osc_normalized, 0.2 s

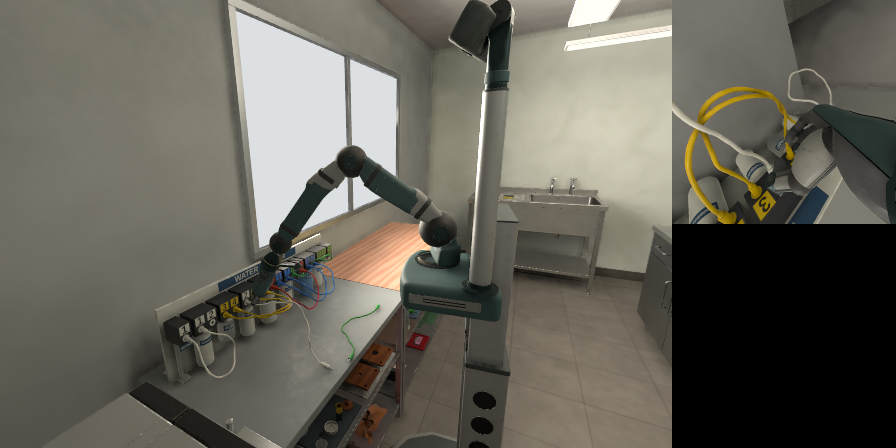R 655 128 237, 47 -49 -74, 18 87 -47, 17, tips 17 25 106, 17 71 108, 6 44 74. Base. Camera -5 1002 768, 37 -90 -25, -93 -37 -4

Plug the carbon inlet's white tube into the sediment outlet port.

[-0.276, 0.028, 0.095, 0.092, -0.128, -0.041, 0.66, 0.000, 0.000, 0.000, 0.000, 0.000, 0.000, 0.000, 0.000, 0.000, 0.000, 0.000, 0.000]
